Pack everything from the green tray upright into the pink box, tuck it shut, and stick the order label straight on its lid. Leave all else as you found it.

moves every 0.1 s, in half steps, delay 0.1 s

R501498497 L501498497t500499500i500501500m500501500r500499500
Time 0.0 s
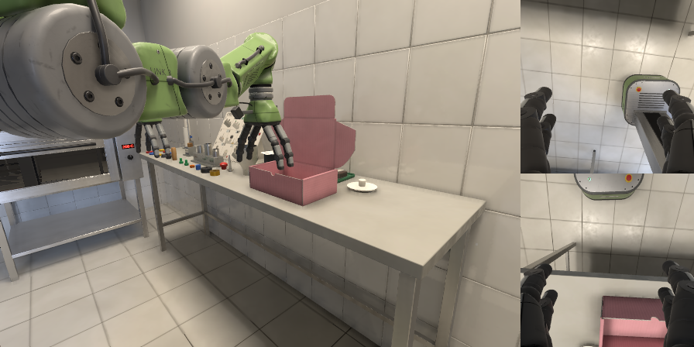C515 R497535419500600500430500571126t518426647i518574647m482574647r482426647e469492349 L404535472500600500570500429126t518574647i518426647m482426647r482574647e389499402

R496500498t500506500i500494500m500494500r500506500 L501498497500510500500t500494500i500506500m500506500r500494500
R488502500t500512500i500489500m500489500r500511500 L501500497500526500500t500489500i500512500m500512500r500488500
R479506501t500511500i500489500m500489500r500511500 L503502498500550500500t500489500i500511500m500511500r500489500
R474508500502500499500t500509499i500490499m500490499r500510499 L506502499500572500500t500491500i500511500m500511500r500489500
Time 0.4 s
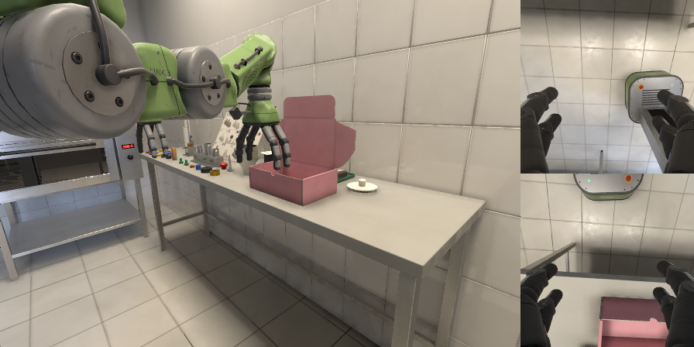C515 R495536419500600500430500571110t518437647i518563647m482563647r482437647e468493349 L404535472500600500556500417110t518563647i518437647m482437647r482563647e389500402

R468510501t500506500i500489500m500489500r500511500 L506502499500590500500t500494500i500511500m500511500r500489500
R462512503t500505500i500489500m500489500r500511500 L506502499500600500500t500495500i500511500m500511500r500489500
R455514504t500505500i500488500m500488500r500512500 L506502499500604500500t500495500i500511500m500511500r500489500
R453516503502500499500t500507500i500489500m500489500r500511500 L508504498500606500500t500493500i500504500m500504500r500496500
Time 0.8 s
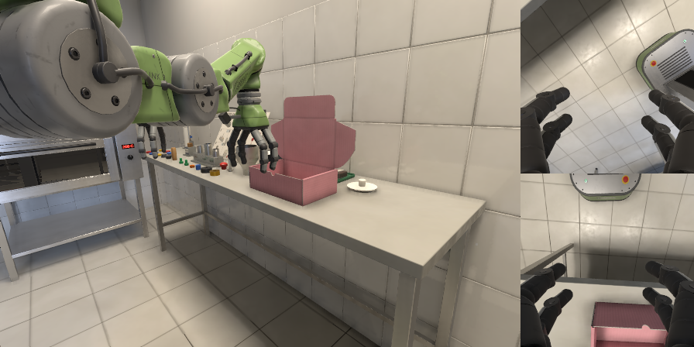C515 R487538420501600500430500571089t518445647i518550647m482550647r482450647e465495348 L406536473500600500492500400089t518555647i518450647m482450647r482550647e390501403

R450516503t500508500i500489500m500489500r500511500 L508504498500606500500t500492500i500504500m500504500r500496500
R451516504t500508500i500488500m500488500r500512500 L506502499500606500500t500501500
R451516504t500509500i500488500m500488500r500512500 L506504499500604500500t500499500i500509499m500509499r500491499
R453516503502500499500t500509500i500488500m500488500r500512500 L508504498500604500500i500501500m500501500r500499500
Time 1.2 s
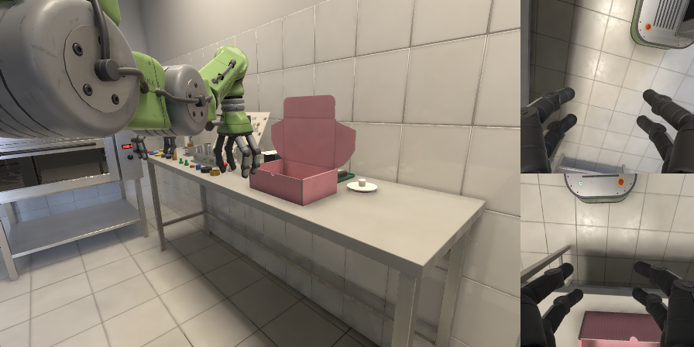C515 R477542421501600501430500571065t518455647i518536647m482536647r482464647e462499348 L407537473500600500426500433080t518552647i518455647m482455647r482545647e390503403

R453514503t500509500i500495500m500495500r500505500 L508502498500606500500t500497500i500501500m500501500r500499500
R450516503t500511500i500496500m500496500r500504500 L508502498500606500500t500496499i500497500m500497500r500503500
R453514503t500504500 L508504498500606500500i500498500m500498500r500502500
R459514502502500499500t500503499i500491498m500491498r500509498 L508504498500606500500t500498500
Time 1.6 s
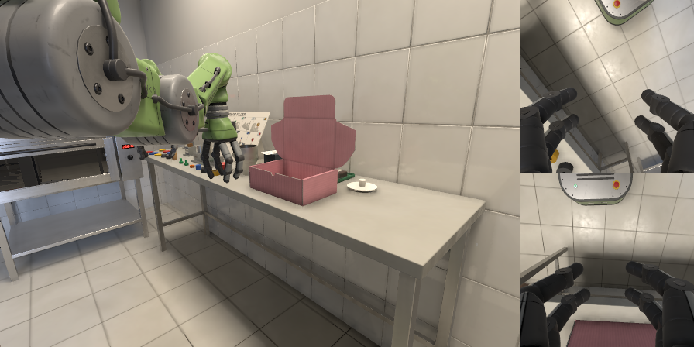C515 R467545423502600501430501571047t518467647i518529647m482529647r482471647e459502347 L409538473500600500400500501075t518547646i518455647m482455647r482545647e391504403

R466510502t500503500i500499500m500499500r500501500 L506502499500600500500
R472508501t500505500 L506502499500590500500
R478504502 L505502497500572500500
R484504501i500496499m500496499r500504499 L503500498500552500500
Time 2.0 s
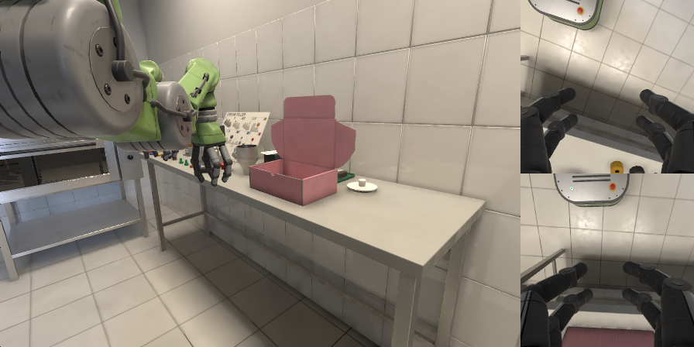C515 R461547424503600502430501571041t518471647i518528647m482528647r482472647e457503347 L410539473500600500421500561076t518546647i518455647m482455647r482545647e391504404

R490502499t500501500i500501500m500501500r500499500 L502498499500530500500
Ri500501500m500501500r500499500 L501498497
hold
L501498497502500499500
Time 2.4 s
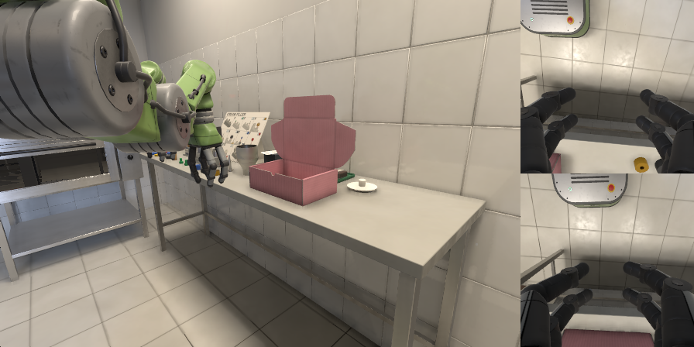C515 R460548424503600502430500571040t518472647i518527647m482527647r482473647e456504348 L410539473500600500429500571075t518546647i518455647m482455647r482545647e391504404

L501498497
R501500497 L501498497500500500500
hold
hold
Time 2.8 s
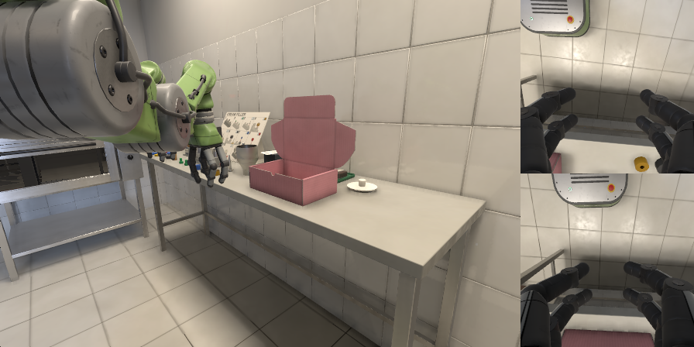C515 R460548424503600502430500571040t518472647i518528647m482528647r482472647e456504348 L411539473500600500430500571075t518546647i518455647m482455647r482545647e391504404

hold
hold
R500498496
R499498494 L499496494
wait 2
R501498497
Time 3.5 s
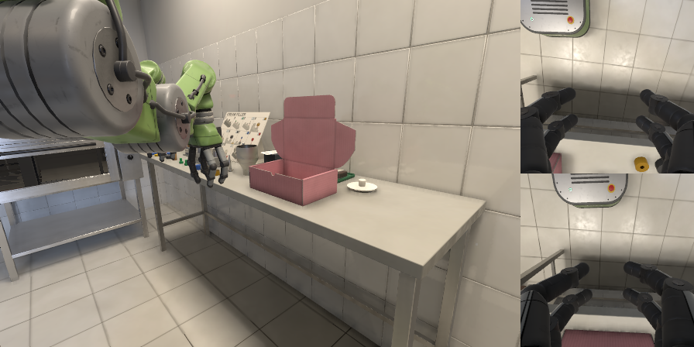C515 R460548423503600502430500571040t518472647i518528647m482528647r482472647e456504347 L410539473500600500430500571075t518546647i518455647m482455647r482545647e391504403

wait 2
B505499499
B513497498
B524494496
B532491495
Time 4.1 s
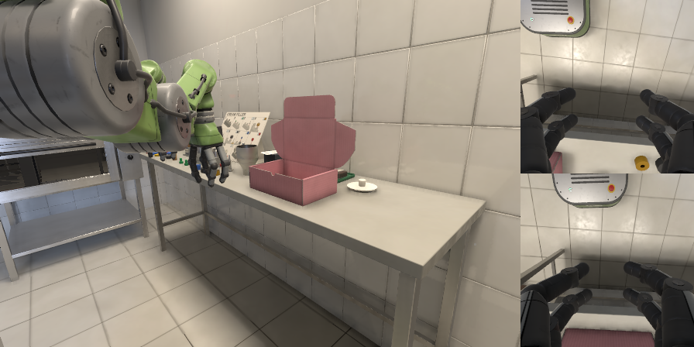C515 R462547424503600502430501571040t518472647i518528647m482528647r482472647e461504349 L413539474500600500430500571075t518546647i518455647m482455647r482545647e396504406

B540489493
B547487492
B553486491
B557485491
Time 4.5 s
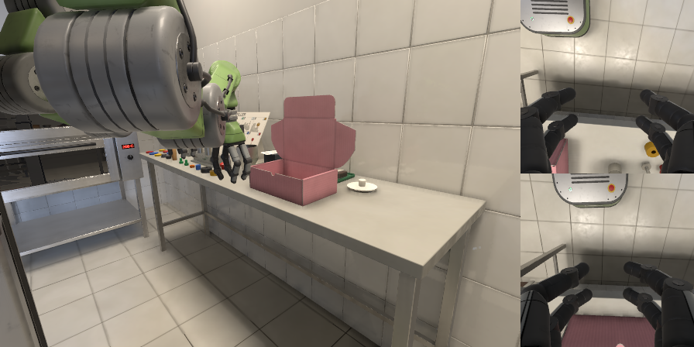C515 R480548432503600502431500573040t518472647i518528647m482528647r482472647e478504358 L432539483500600500431500573075t518546647i518455647m482455647r482545647e414504416

B559484490
B561484490
B561484490
B560484490
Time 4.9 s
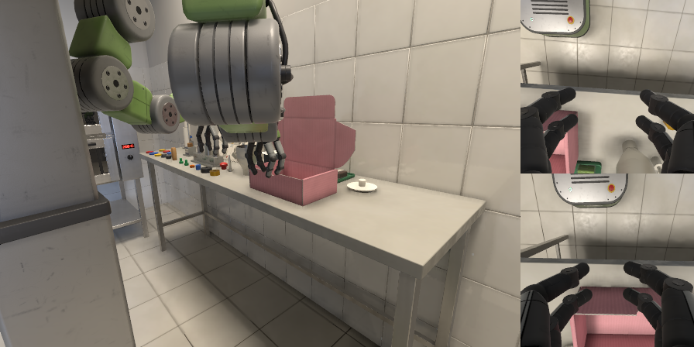C515 R505548443503600502433500575040t518472647i518528647m482528647r482472647e500504368 L458539495500600500433500575075t518546647i518455647m482455647r482545647e438504428

B556485490
B552486491
B546488493
B539490494
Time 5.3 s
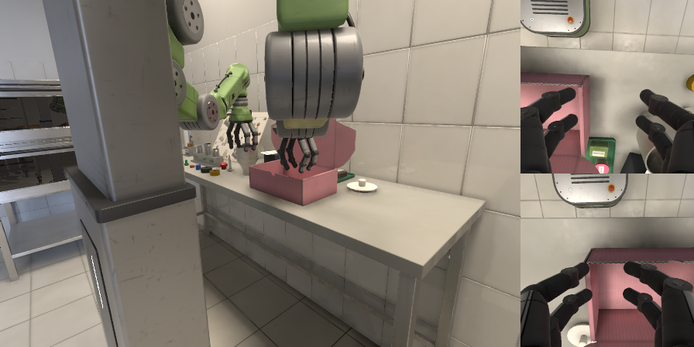C515 R529548452503600502436500576040t518472647i518528647m482528647r482472647e521504377 L483539505500600500435500576075t518546647i518455647m482455647r482545647e460504438

B531492495
B522494496
B513496498
hold
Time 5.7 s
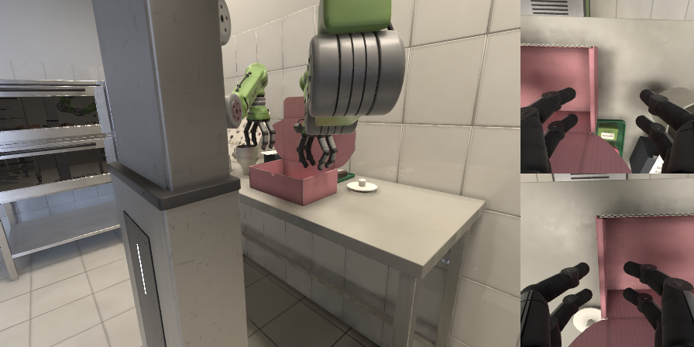C515 R541548456503600502437500577040t518472647i518528647m482528647r482472647e530504381 L496539510500600500436500577075t518546647i518455647m482455647r482545647e470504443

hold
hold
hold
hold
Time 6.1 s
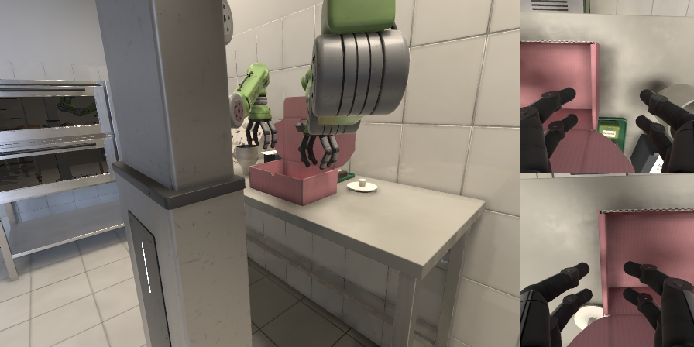C515 R541548456503600502437500577040t518472647i518528647m482528647r482472647e530504381 L496539510500600500436500577075t518546647i518455647m482455647r482545647e471504443

hold
hold
hold
hold
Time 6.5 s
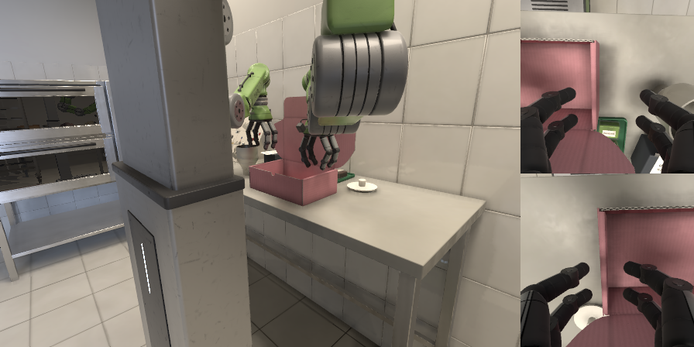C515 R541548457503600502437500577040t518472647i518528647m482528647r482472647e531504381 L497539510500600500436500577075t518546647i518455647m482455647r482545647e471504443

hold
hold
E497513
E491534
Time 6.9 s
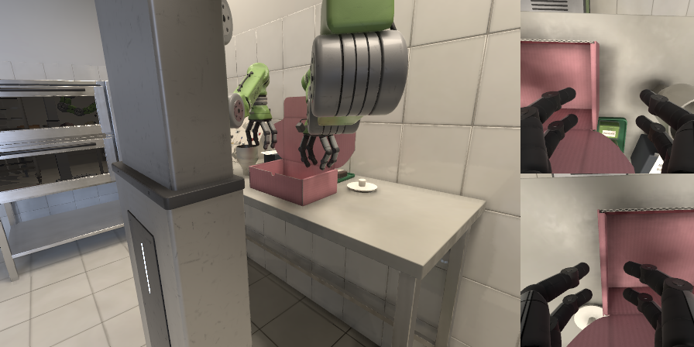C515 R541548456503600502437500577040t518472647i518528647m482528647r482472647e531504381 L496539510500600500436500577075t518546647i518455647m482455647r482545647e471504443

E485553
E485554
hold
hold
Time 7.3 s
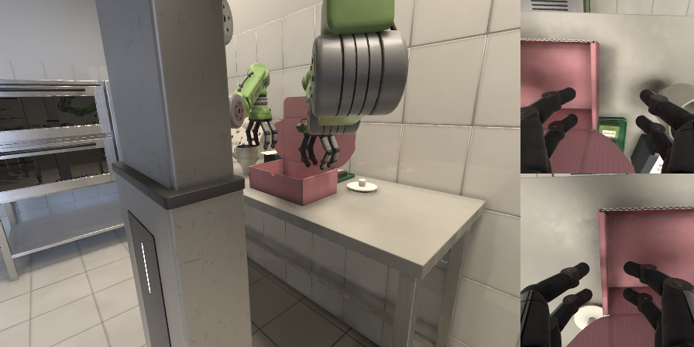C515 R541548456503600502437500577040t518472647i518528647m482528647r482472647e531504381 L496539510500600500436500577075t518546647i518455647m482455647r482545647e471504443

hold
hold
hold
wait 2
R506520498t500504500i500496500m500496500r500504500
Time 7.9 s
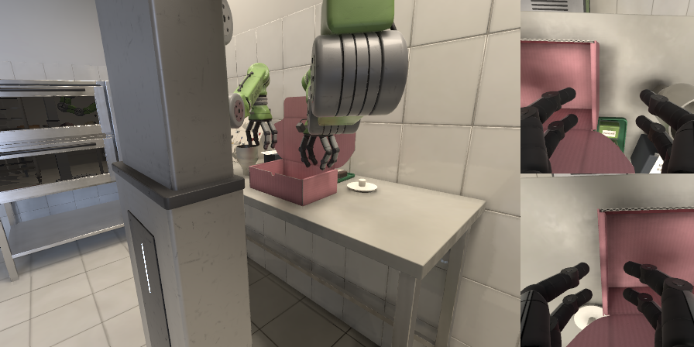C515 R541548456503600502437500577040t518472647i518528647m482528647r482472647e531504381 L496539510500600500436500577075t518546647i518455647m482455647r482545647e471504443

R511540498t500505500i500495500m500495500r500505500
R511554498t500505500i500495500m500495500r500505500
R506554498t500505500i500495500m500495500r500505500
R500544497t500505500i500495500m500495500r500505500
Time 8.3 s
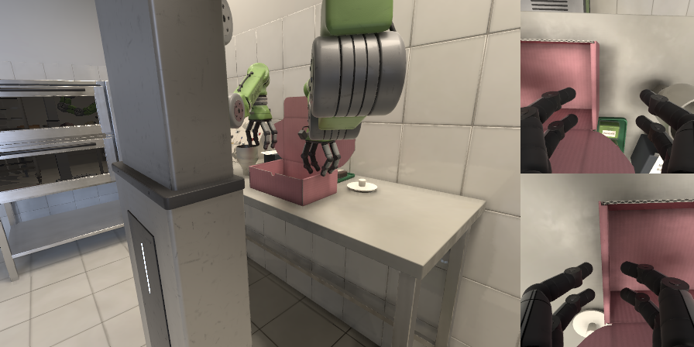C515 R543556456503600501437501577030t518477647i518523647m482523647r482477647e531509380 L496539510500600500436500577075t518546647i518455647m482455647r482545647e471504443

R499528498503500500500t500505500i500495500m500495500r500505500
R499514498t500505500i500495500m500495500r500505500
R500506497t500505500i500495500m500495500r500505500
Rt500505500i500495500m500495500r500505500
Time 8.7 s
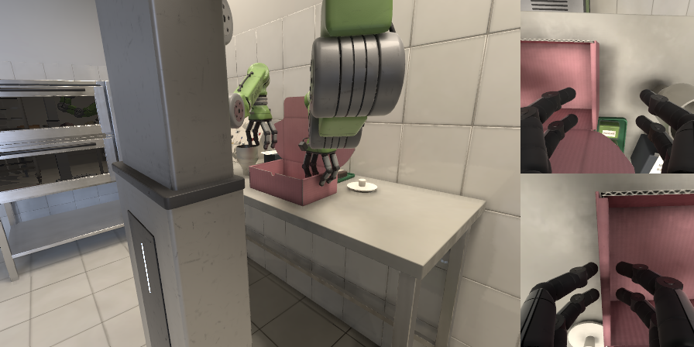C515 R543562457503600502437500577017t518484647i518517647m482517647r482483647e531511380 L496539510500600500436500577075t518546647i518455647m482455647r482545647e471504443

Rt500505500i500495500m500495500r500505500
Rt500505500i500495500m500495500r500505500
Rt500499500i500495500m500495500r500505500
R500498494i500499500m500499500r500502500
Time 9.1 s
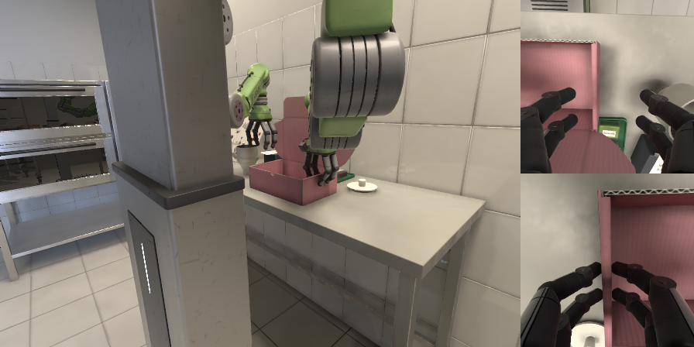C515 R543562457503600502437500577008t518488647i518512647m482512647r482488647e531511379 L496539510500600500436500577075t518546647i518455647m482455647r482545647e471504443

R509500479t500505498i500494497m500494497r500506497
R517500462t500511496i500488494m500487494r500513494
R528498447t500513495i500483492m500483492r500517492
R539498438
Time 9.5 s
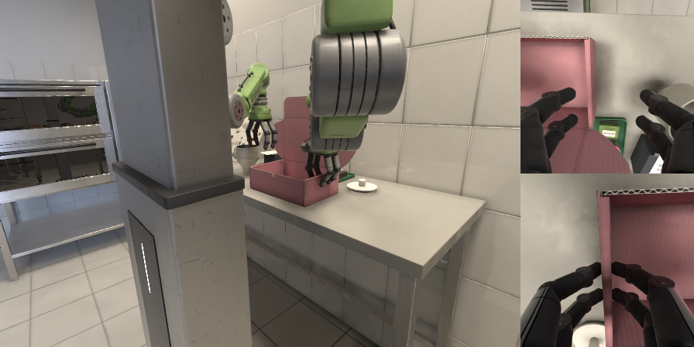C515 R545562452502600503437500577005t518490646i518511646m482511646r482490646e531512374 L496539510500600500436500577075t518546647i518455647m482455647r482545647e471504443

R550498429
R557500425
R560500422
R563498423e495494451
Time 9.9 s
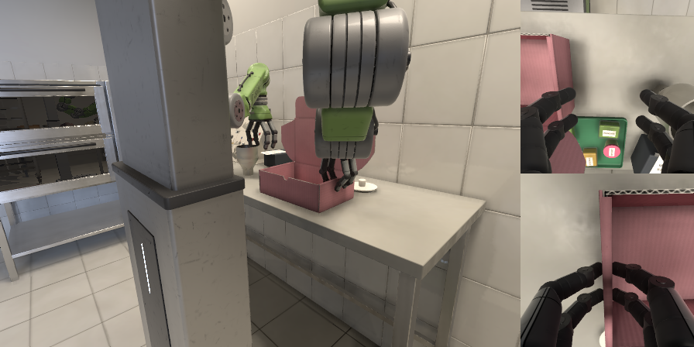C515 R556562438502600503437499577004t518490646i518511646m482511646r482490646e531513362 L496539510500600500436500577075t518546647i518455647m482455647r482545647e471504443

R563498423
R563500423
R561502421
R563498423
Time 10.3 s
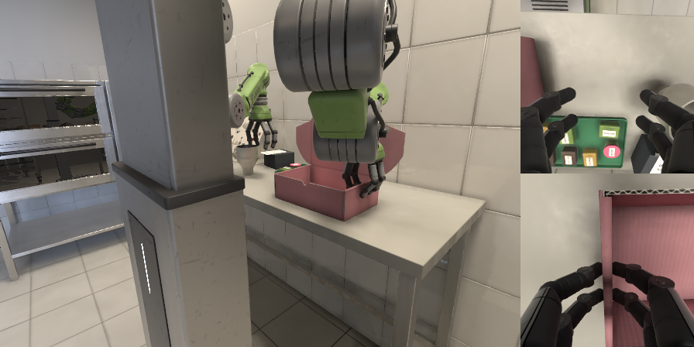C515 R569562422502600503437499577004t518490646i518511646m482511646r482490646e529512353 L496539510500600500436500577075t518546647i518455647m482455647r482545647e471504443

R560498425
R556500431
R550500439
R543500445
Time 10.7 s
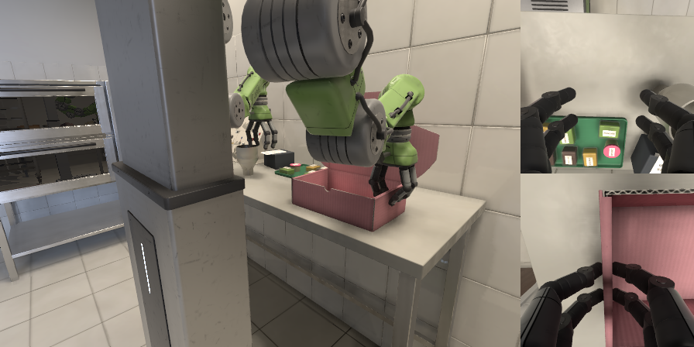C515 R581562407502600503437499577004t518490646i518511646m482511646r482490646e527511350 L496539510500600500436500577075t518546647i518455647m482455647r482545647e471504443

R533500456
R525500468
R511500482
R505498493
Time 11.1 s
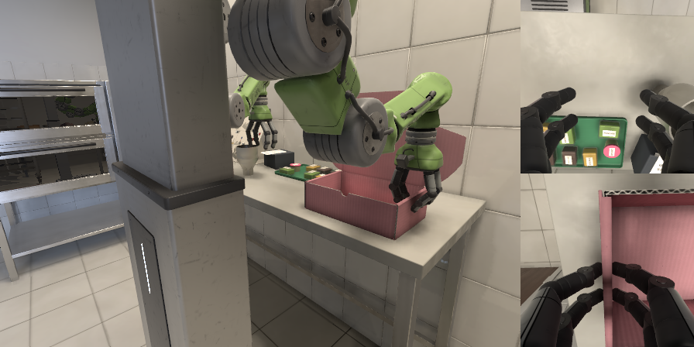C515 R588562399502600503437499577004t518490646i518511646m482511646r482490646e527511349 L496539510500600500436500577075t518546647i518455647m482455647r482545647e471504443

R499498498
hold
hold
hold
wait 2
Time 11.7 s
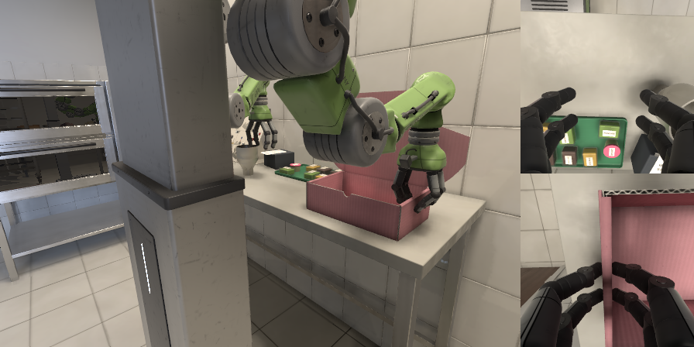C515 R588562399503600502437500577004t518490646i518511646m482511646r482490646e527511349 L496539510500600500436500577075t518546647i518455647m482455647r482545647e471504443

hold
Rt500505498i500491497m500491497r500508497 L527504501502484499500
Rt500501500i500499500m500499500r500501500e500490500 L557512502503468495500
R500500500t500499500i500501500m500501500r500499500 L589520503505454493500
Rt500498500i500501500m500501500r500499500 L598522503506450492500
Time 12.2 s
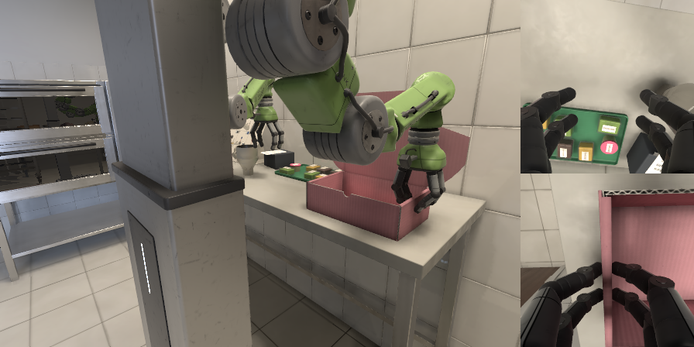C515 R588562399503600502437500577007t518489647i518512647m482512647r482489647e527510349 L507541511502600502423500563076t518546647i518455647m482455647r482545647e474506445

Rt500498499i500502499m500502499r500498499e501514502 L569514501505464493500e518502506
Rt500498500i500503500m500503500r500498500e503522503
Rt500492500i500509500m500509500r500491500
R496496498t500490500i500510500m500510500r500489500 L500498497502498499500
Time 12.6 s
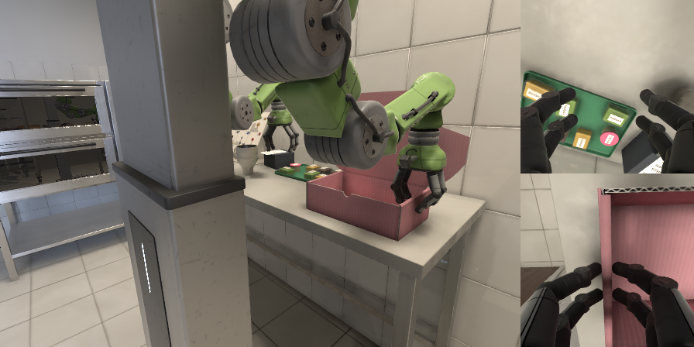C515 R588562399503600502437500577015t518485646i518516647m482516647r482485647e527513350 L516543511504600504414501550076t518546647i518454647m482454647r482545647e476506446

R497478500m500508500 L540506500503476497500
R499462498t500496500e508504506 L586518502506452495500e515498508
R505450496i500502500 L616526503510438494500
R510448494 L625528504510434494500
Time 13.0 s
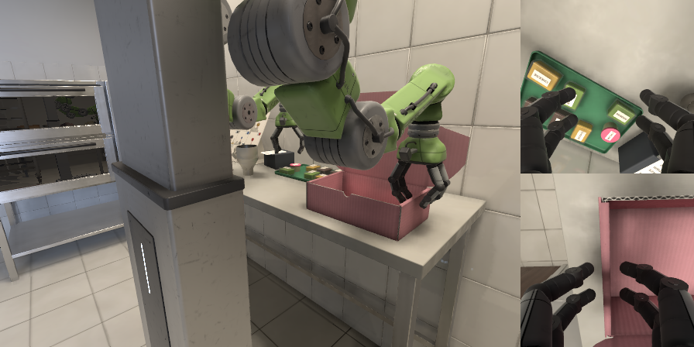C515 R588556399503600503437500577031t518477646i518523646m482523647r482476646e528513350 L530547512504599509403502525076t518546647i518454647m482454647r482545647e481505448

R528456484t500499500 L625526504510432494500
R548470473 L620526502512432495500
R567480461 L619524504513434497500
R573486456 L616524503513438497500
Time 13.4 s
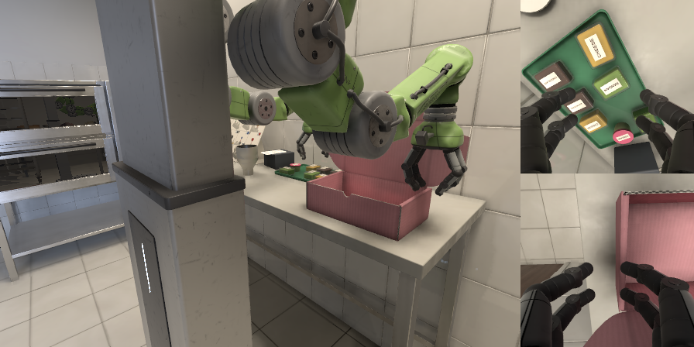C515 R597549394502600503437499577032t518476646i518524646m482524647r482476646e533508353 L555552513500598518403504478076t518546647i518454647m482454647r482545647e497502453

R561496458 L609526504514440498500
R542502466 L596528502513444500500
R520504480 L565528499509464498500
L531528500503486497500
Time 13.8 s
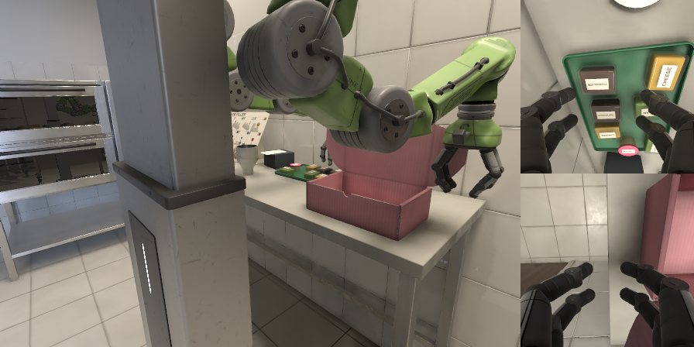C515 R607549388502600503437499577032t518476646i518524646m482524647r482476646e538507354 L574558514491597524417506445076t518546647i518454647m482454647r482545647e514495458

L507520499
R494496500
L497500500
hold
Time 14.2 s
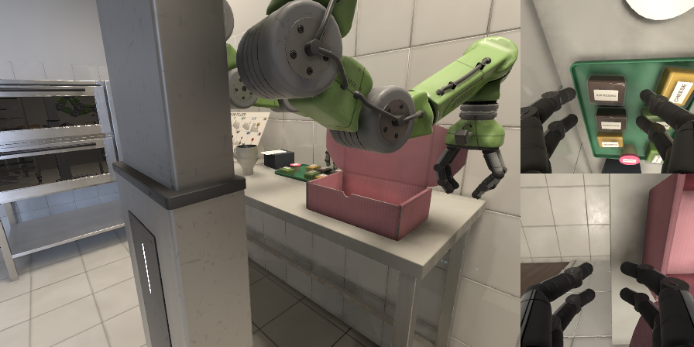C515 R606549388503600503437500577032t518476646i518524646m482524647r482476646e538507354 L576561514492597524418507444076t518546647i518454647m482454647r482545647e515495458

hold
hold
L497498500
L496498501
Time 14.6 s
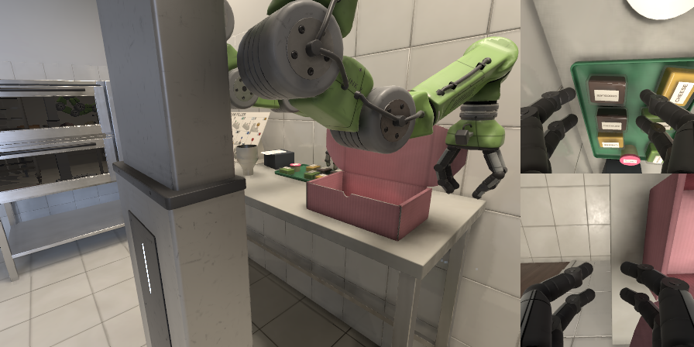C515 R607549388502600503437500577032t518476646i518524646m482524647r482476646e538507354 L576561514492597524417507444076t518546647i518454647m482454647r482545647e515495458

hold
hold
hold
L501520502500496500500
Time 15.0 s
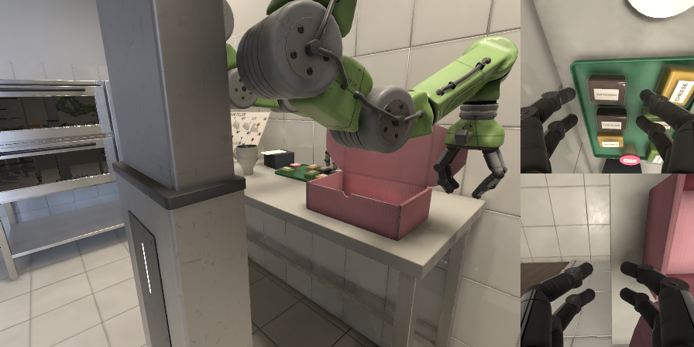C515 R607549388503600503437500577032t518476646i518524646m482524647r482476646e538507354 L575561514492597524417507444076t518546647i518454647m482454647r482545647e515495458

L502540506500494500500
L502548506
L501540502
L499524498502500499500
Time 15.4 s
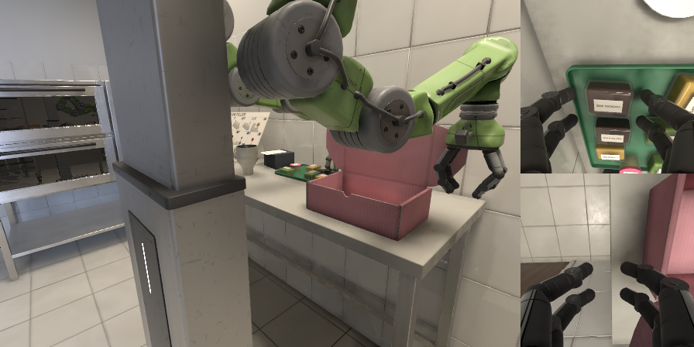C515 R607549388502600503437500577032t518476646i518524646m482524647r482476646e538507354 L576570516491597523419506442076t518546647i518454647m482454647r482545647e517496460

hold
hold
hold
Lt500497500i500503500m500503500r500497500
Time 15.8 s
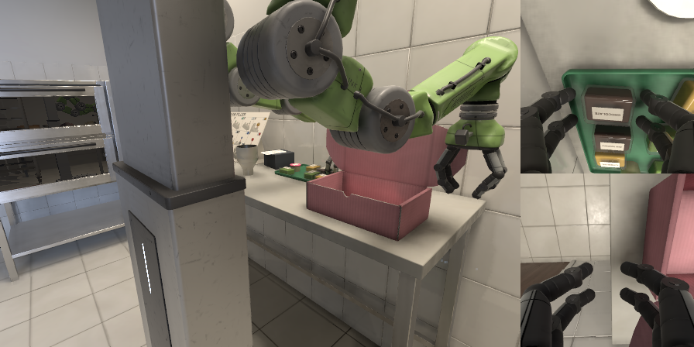C515 R607549388503600503437500577032t518476646i518524646m482524647r482476646e538507354 L576571515491597524419507442076t518546647i518454647m482454647r482545647e517497459

Lt500495500i500505500m500505500r500495500
Lt500495500
Lt500495500i500505500m500505500r500495500
Lt500495500i500505500m500505500r500495500
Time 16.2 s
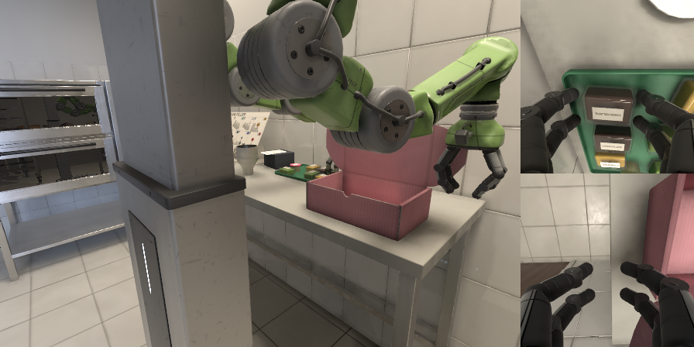C515 R607549388502600503437500577032t518476646i518524646m482524647r482476646e538507354 L576571515491597524419507442065t518541647i518459647m482459647r482541647e517497459

Lt500495500i500505500m500505500r500495500
Lt500495500i500505500m500505500r500495500
Lt500499500i500502500m500502500r500498500
L497496500t500495499i500508499m500508499r500493499
Re503498500 L496476498t500492498i500513498m500513498r500487498e499502498
L493454498t500490498i500515497m500515497r500485497
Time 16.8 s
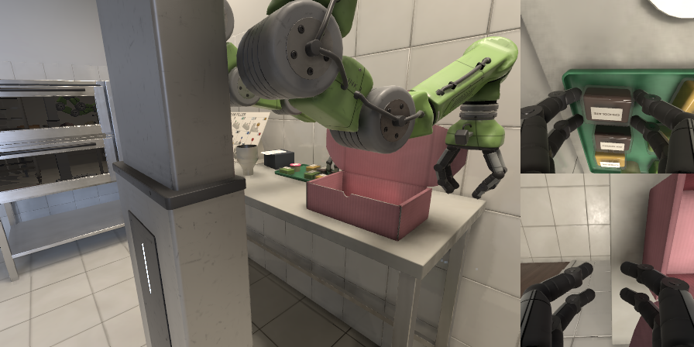C515 R607549388502600503437500577032t518476646i518524646m482524647r482476646e538507354 L576571515491597524419507442058t518537647i518463647m482463647r482537647e517497459

Re505510503 L472446495500508500500e496494498
L443450491500520500500r500486498e444522477
L409458486500540500500i500513498m500513498e411550463
L387466481500554500500e392560453
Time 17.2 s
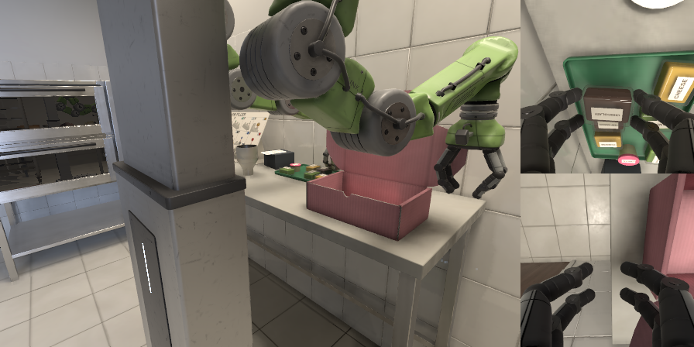C515 R607549388502600503437500577032t518476646i518524646m482524647r482476646e538508354 L569560514494597525414508450057t518537646i518463646m482464646r482537647e505502454

L381470468498562501500
L382474451498562501500
L398476427500560503500
L415478407500556503500
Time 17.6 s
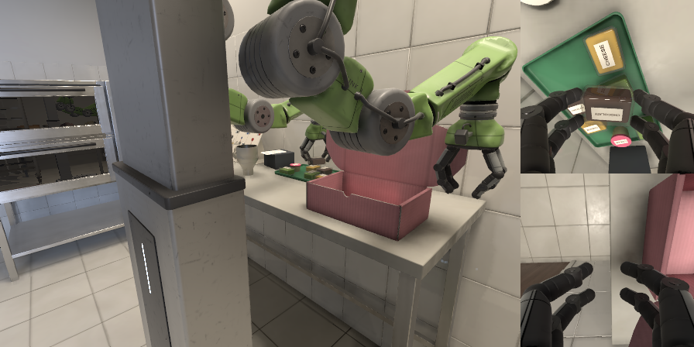C515 R606549388502600502437500577032t518476646i518524646m482524647r482476646e538508355 L546554507506597525401508490057t518537646i518463646m482463646r482537647e482511441

L436478391500554503500
L455480383498552501500
L481482377498548501500
L506486374498544501500
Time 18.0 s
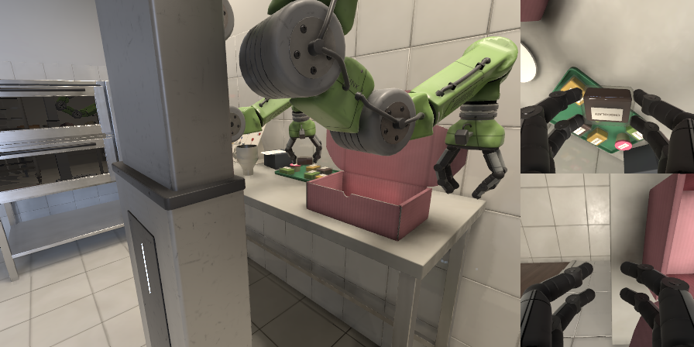C515 R607549388502600503437500577032t518476646i518524646m482524647r482476646e538508355 L534549484514596522404508527057t518537646i518463646m482463646r482537647e465512426

L529488377497538503500
L549490382497534503500
L564492387498532501500e518498511
L574494392497530500500e536500511
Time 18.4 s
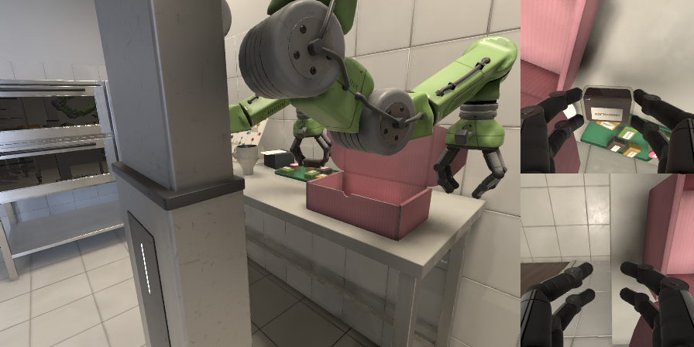C515 R606549388503600502437500577032t518476646i518524646m482524647r482476646e538508355 L542547460518597518414506551057t518537646i518463646m482463646r482537647e462510425

L579496396497528500500e553498510
L585496399499524498500e564496504
L590500405499522498500e575496499
L594504409499520498500e584494491
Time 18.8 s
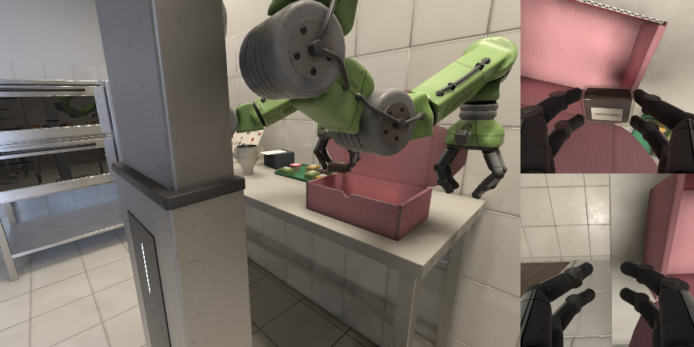C515 R607549388503600502437500577032t518476646i518524646m482524647r482476646e538508355 L558546439521597515425506566057t518537646i518463646m482463646r482537647e474510426

Re500498500 L596510415497522500500e588496486
L594518422499522498500
L578532441499516498500
L557546462
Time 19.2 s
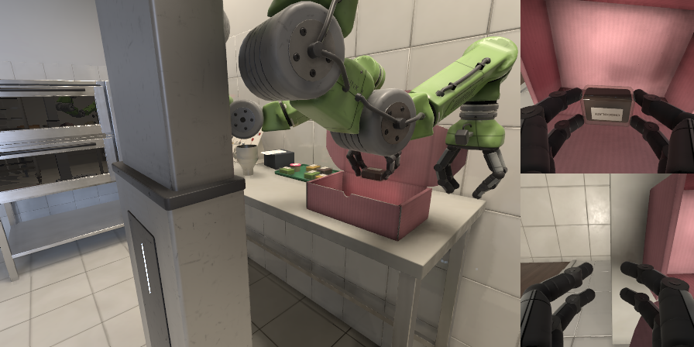C515 R607549388503600502437500577032t518476646i518524646m482524647r482476646e538508355 L578549423522597511435506576057t518537646i518463646m482463646r482537647e491509423

L533562483
L514572498
L503572503
L501562504
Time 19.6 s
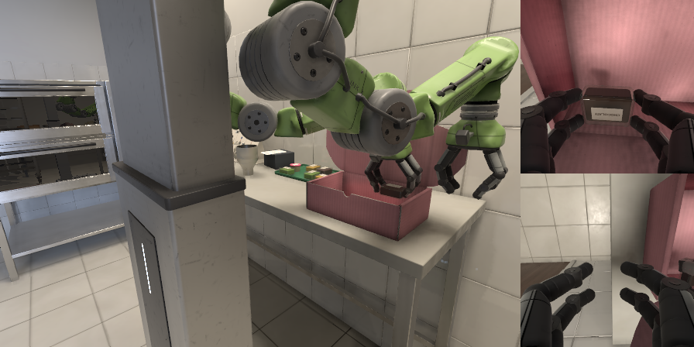C515 R607549387503600503437500577032t518476646i518524646m482524647r482476646e538508355 L584562420522597510437506577057t518537646i518463646m482463646r482537647e494513422

L504548505
L504534505
L503518503
hold
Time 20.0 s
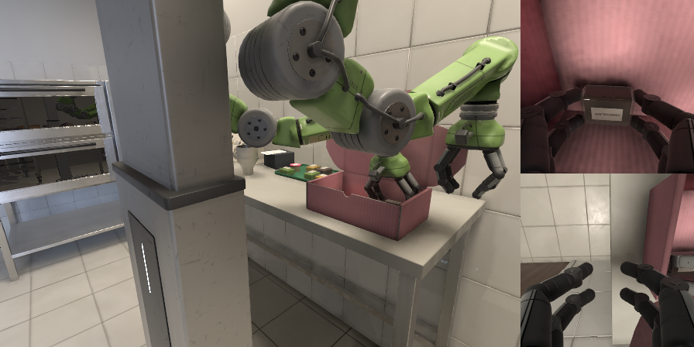C515 R607549387502600503437500577032t518476646i518524646m482524647r482476646e538508355 L585571421522597510437506577057t518537646i518463646m482463646r482537647e494515422

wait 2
Lt500495499i500507499m500507499r500493499
Lt500499500i500501500m500501500r500499500
Lt500501500i500499500m500499500r500501500
Lt500502500i500499500m500499500r500501500
Lt500502500i500498500m500498500r500502500
Lt500503500i500497500m500497500r500503500
